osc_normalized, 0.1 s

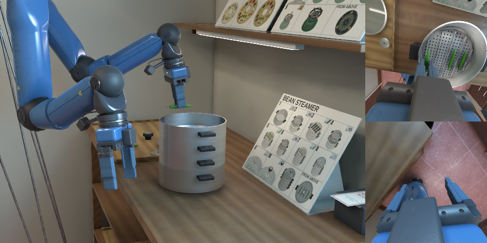R 251 -515 171, 9 -15 -98, -60 -80 7, 94. L 537 -78 250, 18 0 -98, 2 -100 0, 11. Base. Camera 39 -1585 559, 31 92 -23, 95 -32 1

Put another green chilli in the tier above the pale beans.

[0.000, 0.000, 0.000, 0.000, 0.000, 0.000, -1.00, 0.031, -0.104, -0.014, 0.000, 0.000, 0.000, 0.79, 0.000, 0.000, 0.000]
